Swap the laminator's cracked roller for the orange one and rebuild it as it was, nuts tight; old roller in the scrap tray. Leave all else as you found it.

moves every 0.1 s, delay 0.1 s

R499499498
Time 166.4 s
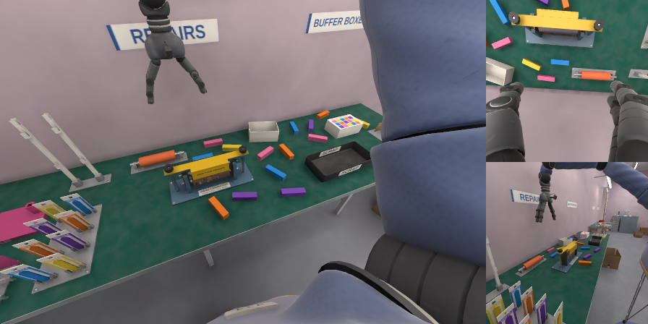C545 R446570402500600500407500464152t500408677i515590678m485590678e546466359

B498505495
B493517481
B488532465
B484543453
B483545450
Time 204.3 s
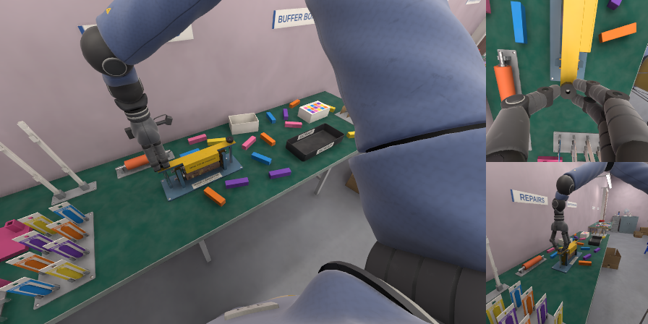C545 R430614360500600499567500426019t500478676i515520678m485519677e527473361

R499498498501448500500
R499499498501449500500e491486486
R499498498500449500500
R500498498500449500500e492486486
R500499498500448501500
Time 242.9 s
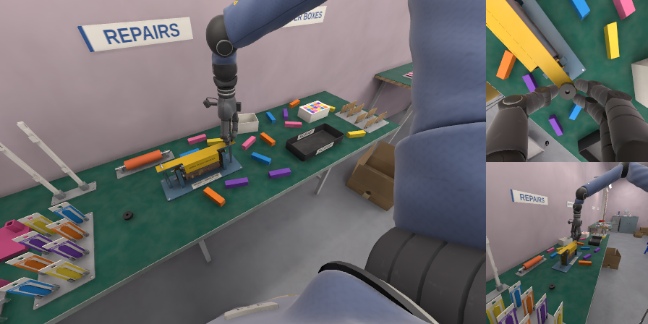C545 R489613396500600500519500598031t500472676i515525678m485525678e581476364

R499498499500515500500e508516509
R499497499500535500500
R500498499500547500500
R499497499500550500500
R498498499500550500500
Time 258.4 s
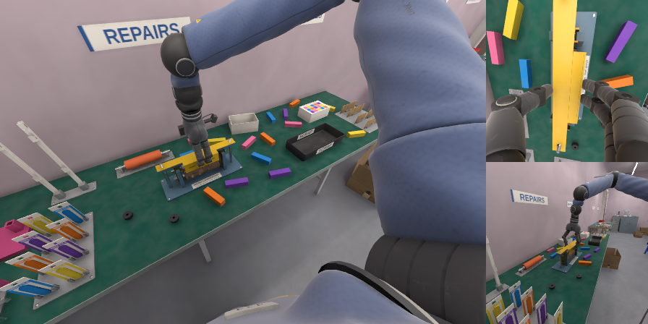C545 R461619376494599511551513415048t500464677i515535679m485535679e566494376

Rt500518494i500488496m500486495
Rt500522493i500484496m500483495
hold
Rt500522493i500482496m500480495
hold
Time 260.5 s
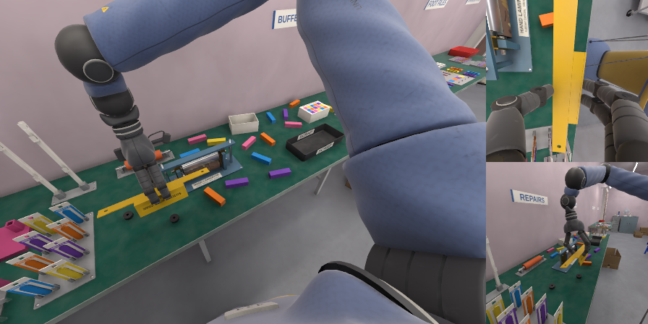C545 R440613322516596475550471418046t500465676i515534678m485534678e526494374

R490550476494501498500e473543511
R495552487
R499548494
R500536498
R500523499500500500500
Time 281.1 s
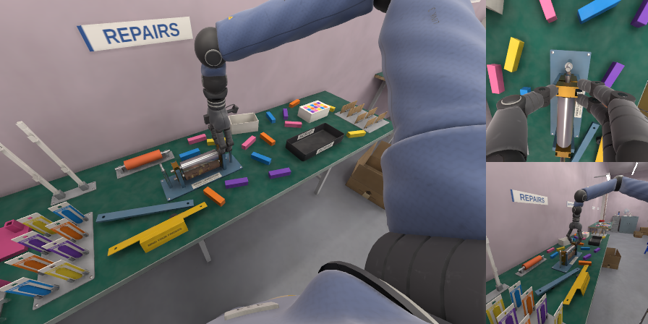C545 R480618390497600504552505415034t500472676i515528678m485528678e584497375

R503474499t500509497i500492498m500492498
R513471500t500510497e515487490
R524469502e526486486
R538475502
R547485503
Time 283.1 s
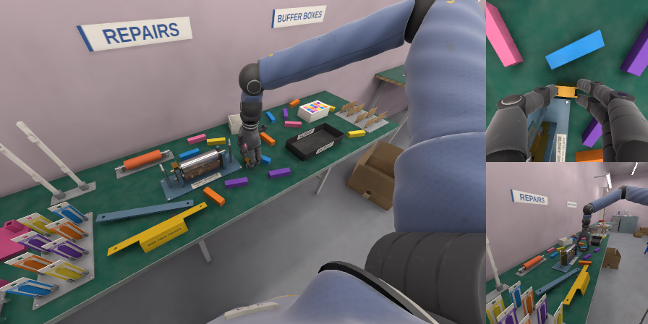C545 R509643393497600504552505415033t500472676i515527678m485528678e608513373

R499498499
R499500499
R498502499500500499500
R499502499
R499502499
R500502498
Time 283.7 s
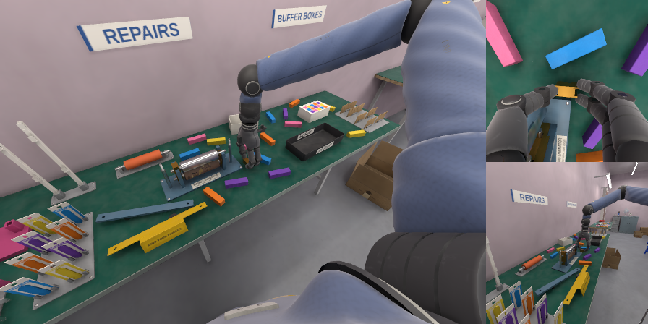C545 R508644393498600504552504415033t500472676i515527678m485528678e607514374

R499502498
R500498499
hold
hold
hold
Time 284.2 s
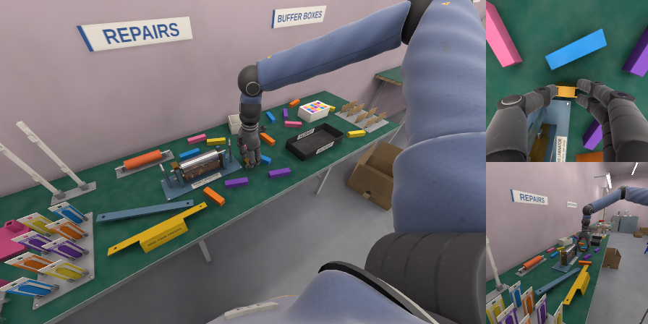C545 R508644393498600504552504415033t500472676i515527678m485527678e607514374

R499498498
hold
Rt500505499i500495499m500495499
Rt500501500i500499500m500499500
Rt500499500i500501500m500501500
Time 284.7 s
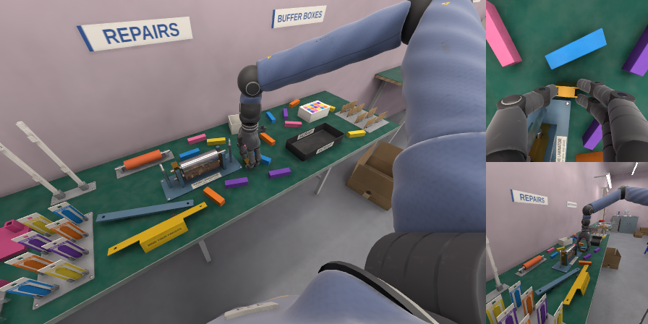C545 R508644393498600504552504415035t500471677i515528678m485528678e607514374

Rt500498500i500503500m500503500
Rt500497500i500504500m500504500
Rt500497500
hold
Rt500498500i500502500m500502500
Rm500501500
Rt500499500
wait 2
R499489499
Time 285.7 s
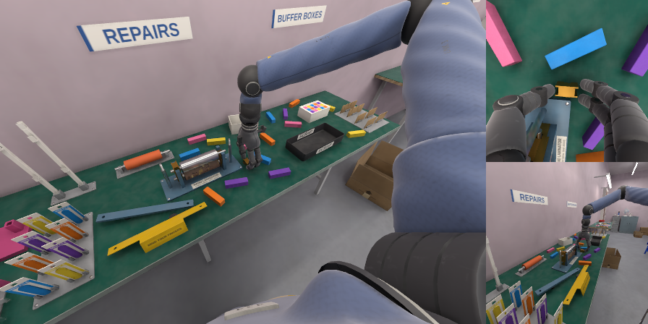C545 R508644393498600504552504415044t500466677i515533678m485533678e607514374

R499477499
R499462499
R499452499e507477488
R498442499e505471486
R495437498500499499500e503469486
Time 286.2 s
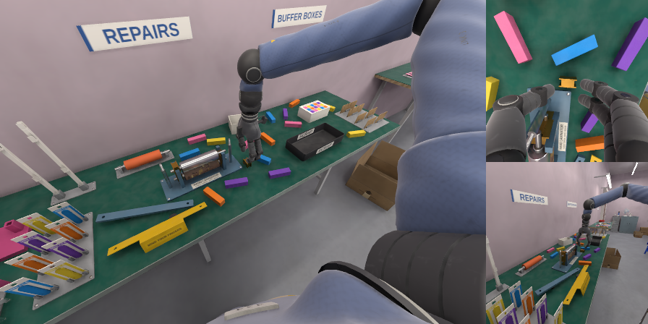C545 R508628393498600504552505415044t500466677i515533678m485533678e610503369

R487441494e495470489
R478451491
R466465486
R456476482e464483506
R446489478500500500500e454487510
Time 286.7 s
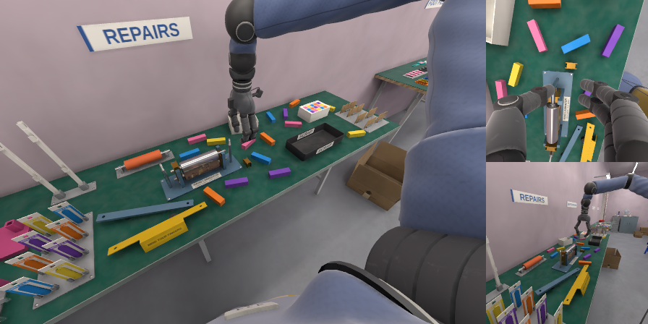C545 R497603389498600504552504415044t500466677i515533678m485533678e599490367

R439497475e446492513
R435502472e441496514
R435504472500500501500e441497511
R436504473e441500509
R438503474e442502507
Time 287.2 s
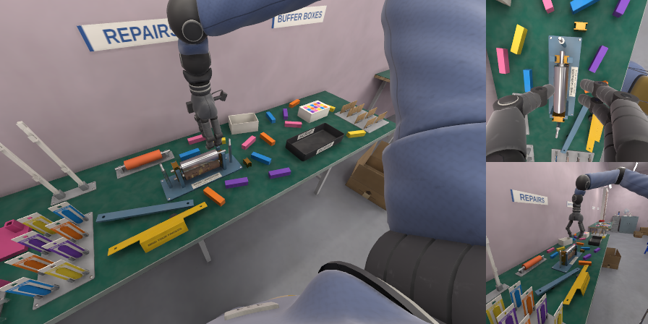C545 R465602376499600505552505415044t500466677i515533678m485533678e567486372

R445505476e448505505
R454509480e457507504
R468518486500501501500e468513506
R479523491e478515507
R489523494
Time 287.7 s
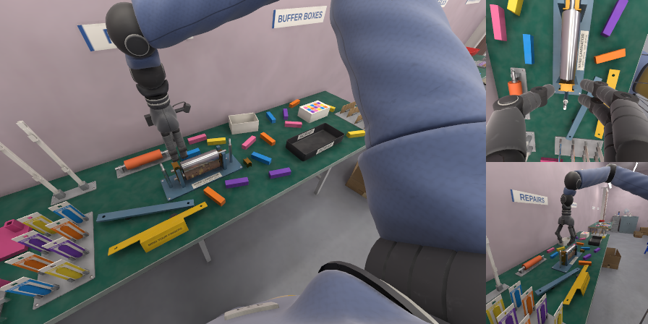C545 R442609367499600505552505414044t500466677i515533678m485533678e545489374

R495518497
R498510498500500501500
hold
hold
hold
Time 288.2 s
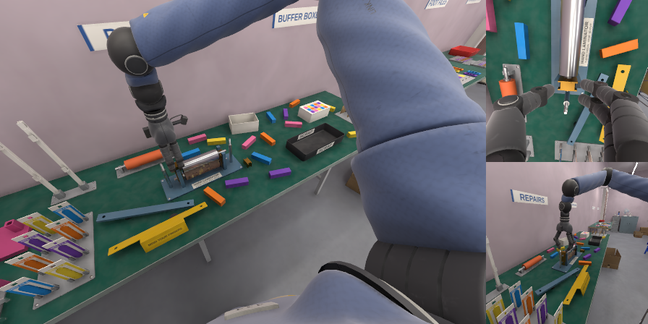C545 R440616366497600504551505414044t500466677i515533678m485533678e543493376

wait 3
R500500499
R500502498
R500504498
R500504499
R500504499
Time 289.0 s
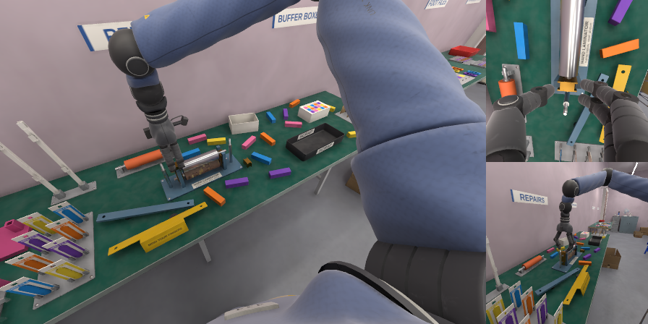C545 R440617366497600504551505414044t500466677i515533678m485533678e543494376

R500504498
R499504498
R499504499
R499504499
R500504499
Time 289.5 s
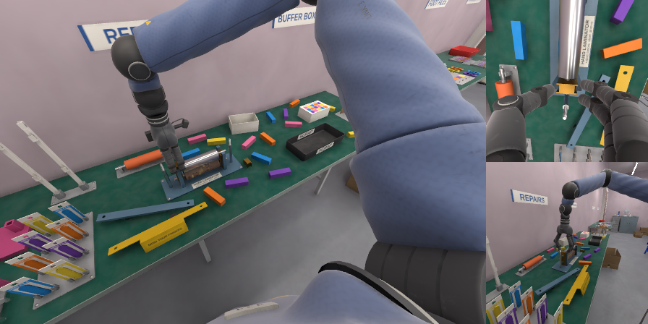C545 R440620366497600504551505414044t500466677i515533678m485533678e542496377

R500504498
R499503498
R499502499
R499502499
R500502499
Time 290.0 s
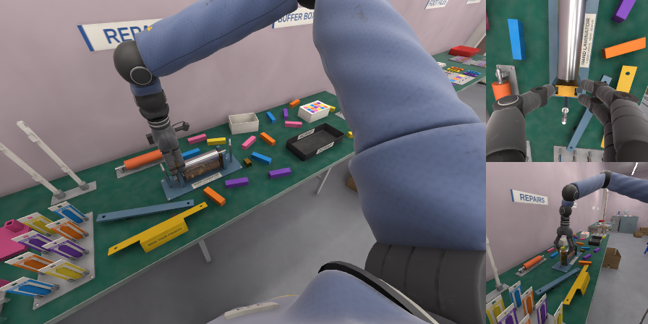C545 R440622366497600504552505414044t500466677i515533678m485533678e542497378

R500499499t500499500
hold
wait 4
Rt500501500i500499500m500499500
Rt500509500i500491500m500490500
Rt500502500i500498500m500498500
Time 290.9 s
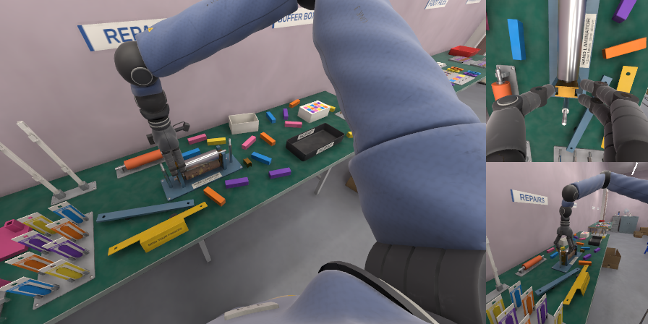C545 R440622366497600504551505414044t500466677i515533678m485532678e542497378

Rt500507499i500495499m500494499
Rt500509497i500493498m500493497
Rt500510497m500492498
Rt500510497i500492498m500491498
hold
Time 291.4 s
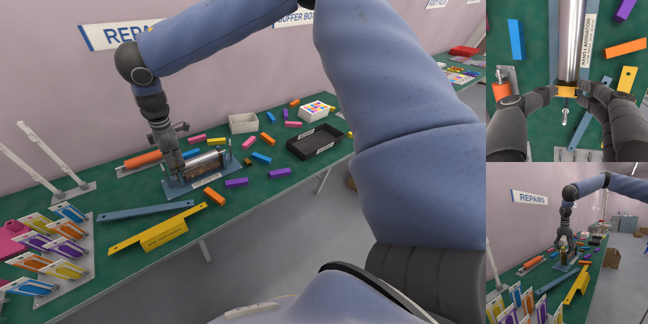C545 R440622366497600504551505414033t500471676i515527678m485527678e542497378

hold
R499493498
R499488498
R500484499
R500483499t500508498i500494499m500494498
R498479499t500509498m500493498
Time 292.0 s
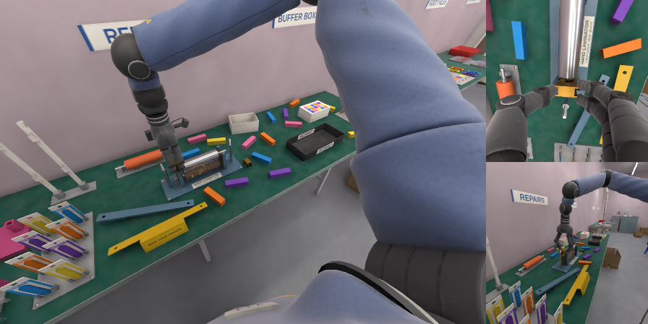C545 R440617365497600504551505414033t500471676i515527678m485527678e543494376

R496475499i500493498m500492498
R489471499t500510497
R481471498e488485491
R470479498e475489491
R459489498e464497493
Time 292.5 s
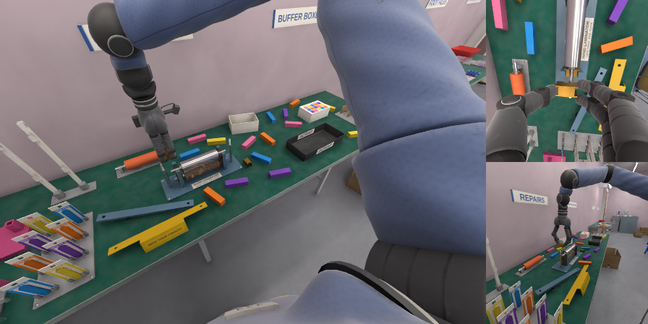C545 R432604365497600504551505414033t500472676i515527678m485527678e538487372

R447502498e450507494
R439510497e441513493
R434514497e437516490
R431515496e435518486
R431516496e435519482
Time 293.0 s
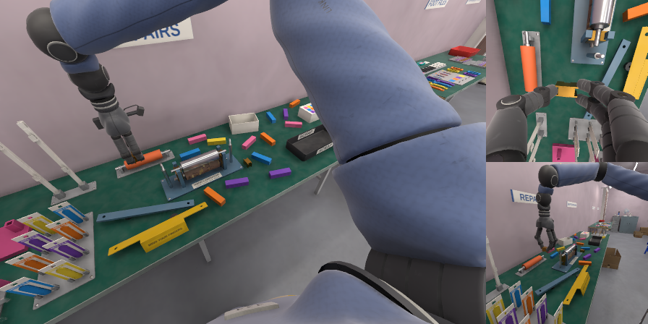C545 R401609364498600503551504414033t500472676i515527678m485527678e507492366

R432517497
R436522497
R441529497
R454538498
R467544498
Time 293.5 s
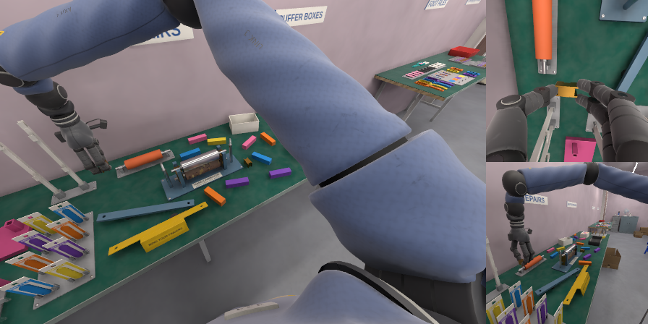C545 R370623363499600503551503414033t500472676i515527678m485527678e477506356

R482544499
R492540499
R498530500e493520502
R500520499
R501509500
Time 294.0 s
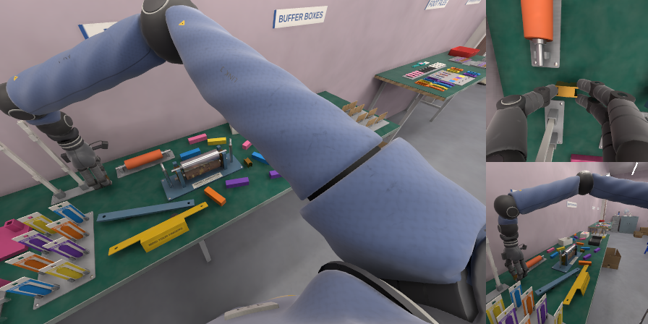C545 R364642363498600504551504414033t500472676i515527678m485527678e470519355

hold
hold
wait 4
R501498499
hold
hold
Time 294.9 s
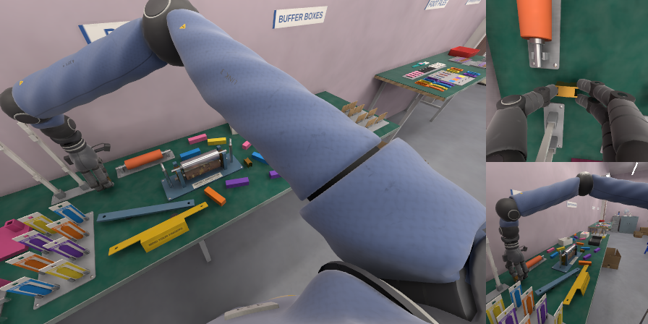C545 R364643363497600504551505414033t500472676i515527678m485527678e470519355

R501499500
hold
hold
R500500498500499499500
R500502498
R500503498
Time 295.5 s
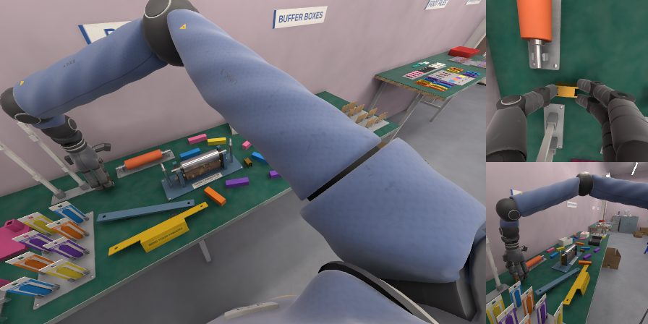C545 R365643363498600504552504415033t500472676i515527678m485527678e469520355

R500503499
R500503499
R501498499
hold
hold
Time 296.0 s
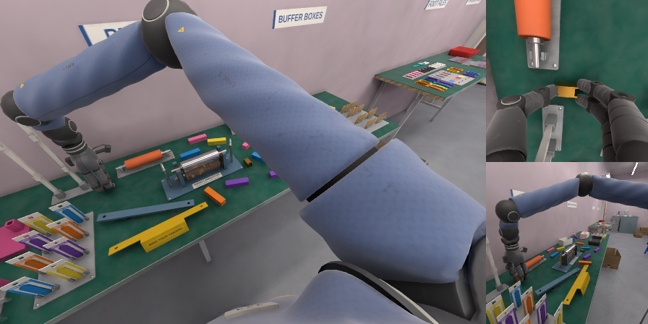C545 R365644363498600504552504415033t500472676i515527678m485527678e469520355

hold
R500498499
hold
R500499499t500506499i500495499m500494499
Rt500502500i500498500m500498500
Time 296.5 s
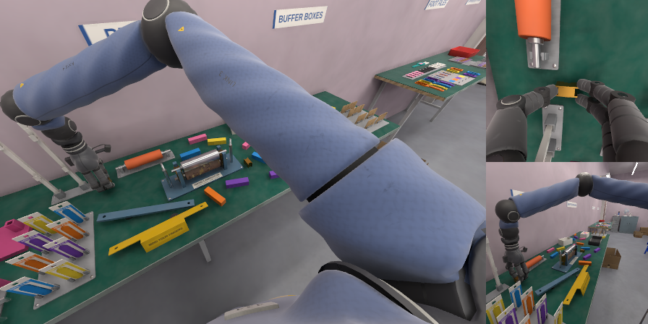C545 R365644363498600504552504415033t500472676i515527678m485527678e469520355

Rt500499500i500501500m500501500
Rt500498500i500502500m500502500
Rt500497500i500504500m500504500
hold
Rt500498500
Ri500502500m500502500
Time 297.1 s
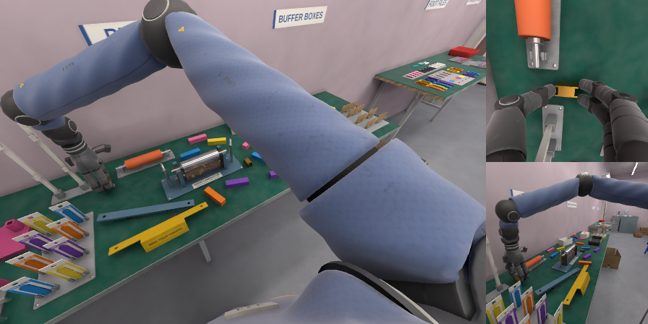C545 R364644363498600504552504415043t500467676i515532678m485532678e469520355

Rt500498500
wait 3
R500488499
R501475500
R504461500
R509454501
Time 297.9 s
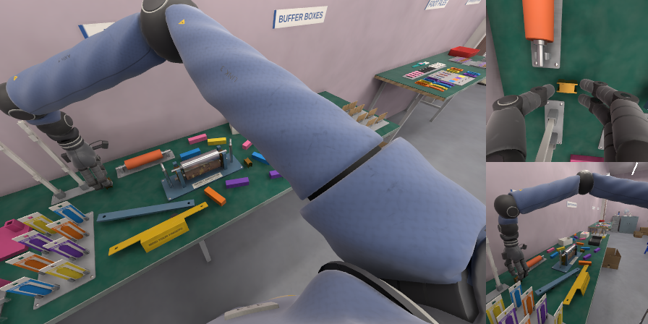C545 R365635363498600504552505415044t500466677i515533678m485533678e471515355

R520451503499500499500
R532452505t500496500i500504500m500504500
R549460508e546468517
R561471509
R569480510498500499500i500502500
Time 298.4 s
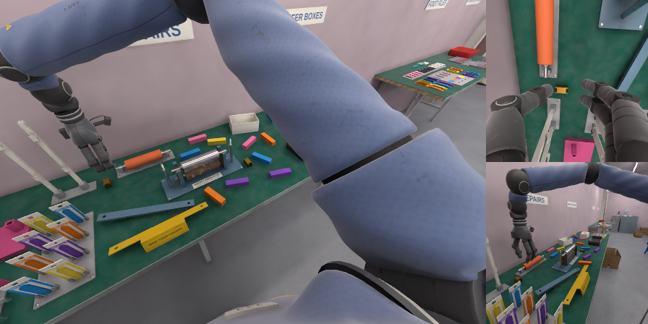C545 R384614367498600504552505415051t500462677i515536678m485536678e492498362

R572485510
R573488511e567487521
R573487511e567487517
R573487510498500498500e567489514
R572488510e567492511
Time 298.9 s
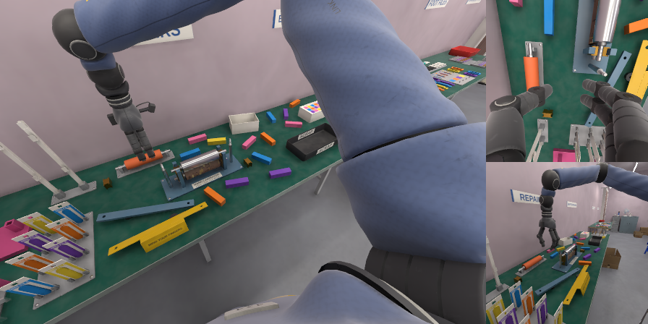C545 R422607372498600502552503415052t500462677i515537678m485536678e528490372

R571489510e566494507
R568491510e564496504
R559498508498501498500e554500503
R547508506e542507504
R532520504e526513506
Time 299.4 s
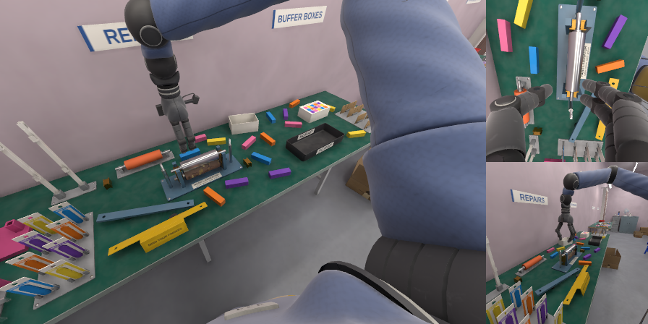C545 R454605377499600500552501414052t500462677i515537678m485536678e559489374

R521528503e515518508
R511528500e507518509
R504521499e501514507
R500511499
hold
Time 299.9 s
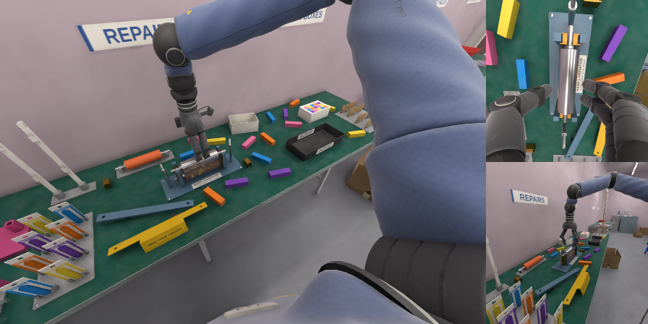C545 R460617378500600500552500414052t500462677i515537678m485536678e562495377

hold
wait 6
R499499498
hold
hold
hold
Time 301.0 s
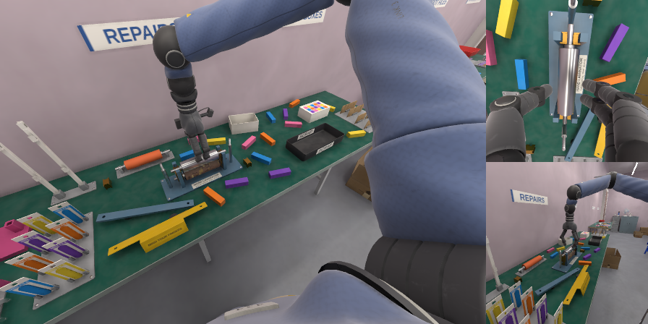C545 R460617378500600500552500414052t500462677i515537678m485536678e562495377

R499506498
R498515498
R499520498
R499519499
R500518498
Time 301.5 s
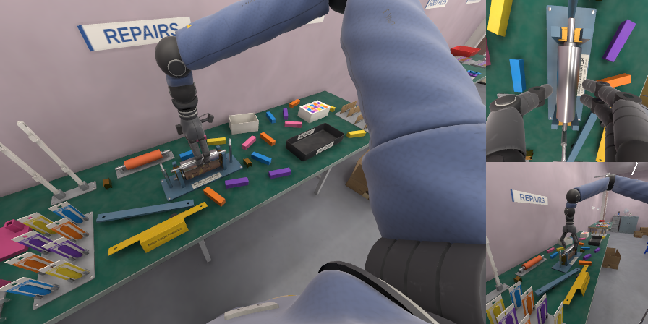C545 R459625378500600500552500414052t500462677i515537678m485536678e560500380

R500515498500500500500
R500509498e498505502
Re499500500
hold
Rt500504500i500496500m500495500
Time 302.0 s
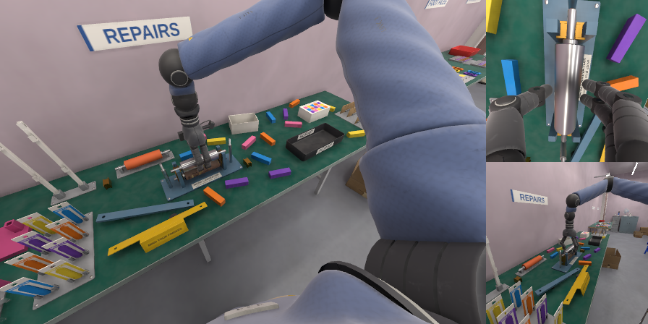C545 R459629378500600500552500414052t500462677i515537678m485536678e559502380

Rt500512500i500488500m500489500
Rt500507499i500494499m500494499
R499499499t500502500i500498500m500497500
Rt500506498i500496499m500494498
Rt500518495i500487497m500486496
Rt500527490i500479494m500478493
Rt500529488i500478492m500476492
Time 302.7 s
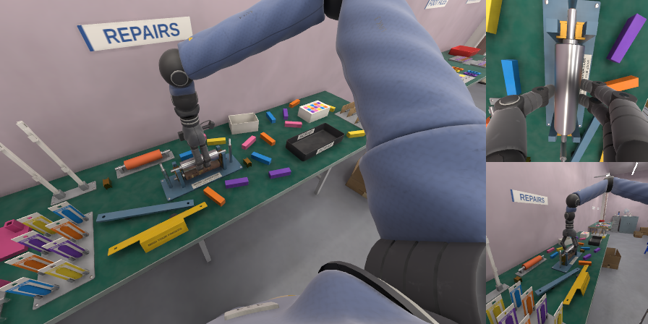C545 R459630378500600500552499414036t500470676i515529678m485529678e559502380

hold
Rt500528489i500478493
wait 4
R500497499
hold
hold
R500487498
R500477499
R498468499
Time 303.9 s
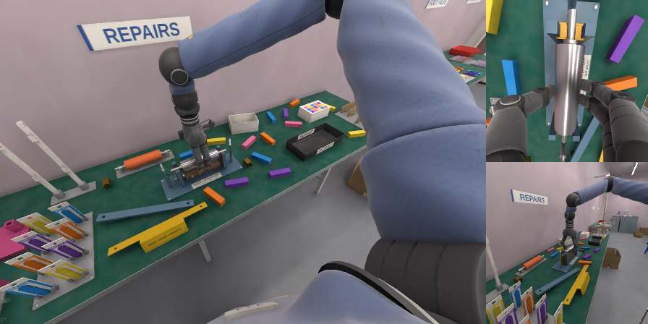C545 R460626378500600500552500414036t500471676i515529678m485529678e560500379

R497462498
R493456497
R487455495e492477489
R475460492e480479490
R463469488e468484492
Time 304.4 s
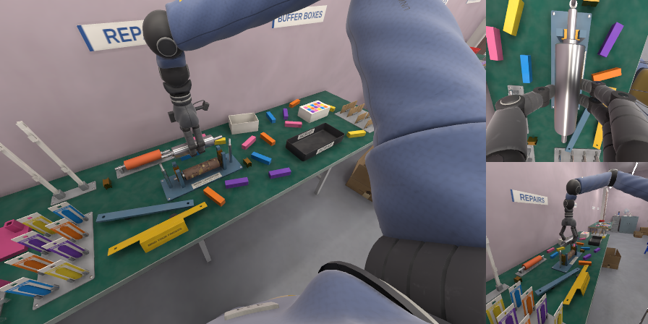C545 R454606376500600500552500414036t500471676i515529678m485529678e558489374

R451482484e455493495
R443493481e445500496
R437502480e438506496
R434506478e435509494
R432508477e435511491
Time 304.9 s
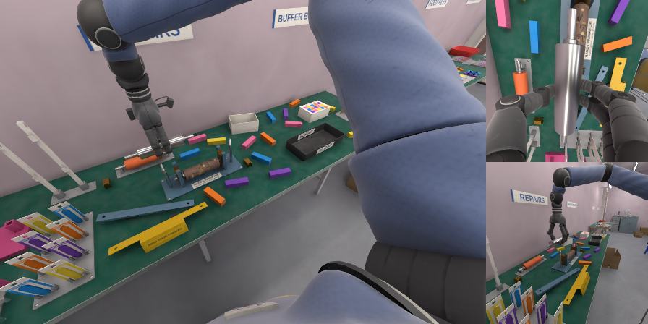C545 R424605367501600499552499414036t500471676i515529678m485529678e529489371

R432508477e435512487
R434510478e437514485
R437512480e439516483
R445522482e446522486
R454532485e454528489
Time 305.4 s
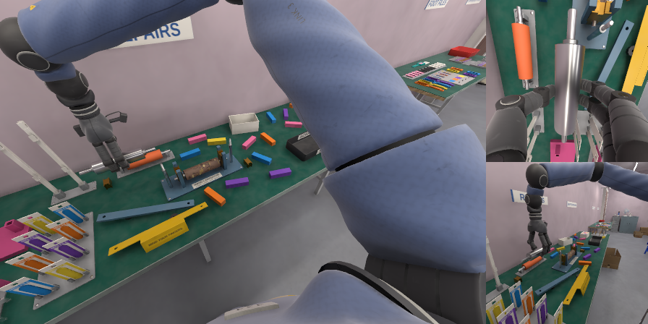C545 R391613357501600499552499414035t500471676i515529678m485529678e496496363

R469542490e466533496
R481548494e476535501
R492548497501500502500e485533505
R498542499e492529506
R502531499e496523506
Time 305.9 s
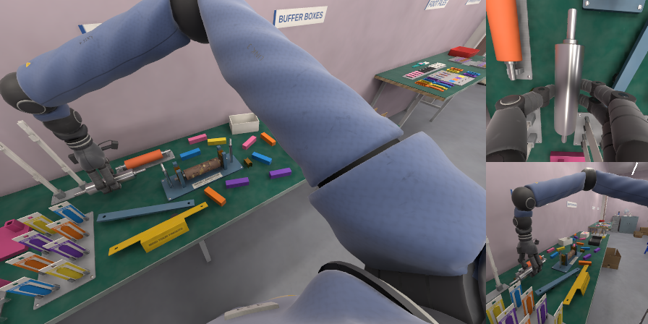C545 R381638353500600500552500414035t500471676i515529678m485529678e483512362

R502520499e497517504
R501508500e498509502
hold
hold
hold
hold
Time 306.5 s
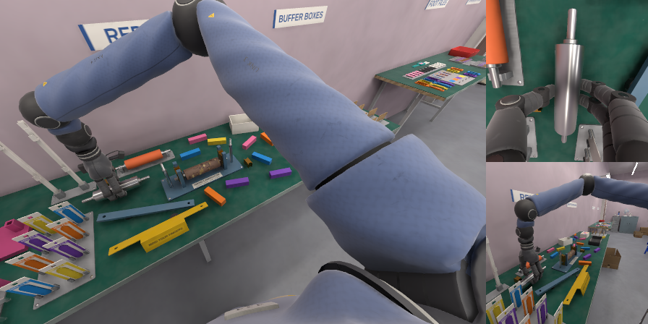C545 R381644354500600500552500414035t500471676i515529678m485529678e483516364

hold
hold
R501496500
R502497500
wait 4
R499498499
R499500498500500499500
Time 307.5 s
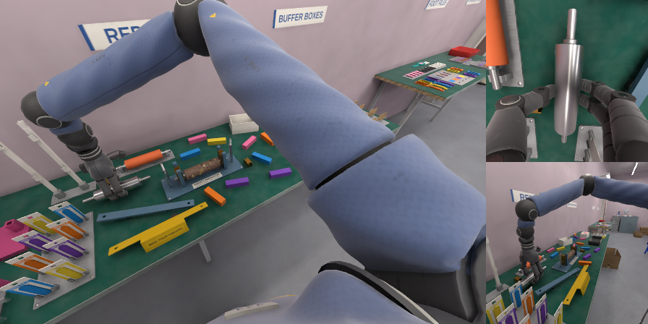C545 R382644354500600500552500414035t500471676i515529678m485529678e483517364

R499502498
R499501498
R500500499
R500500499
R501501499
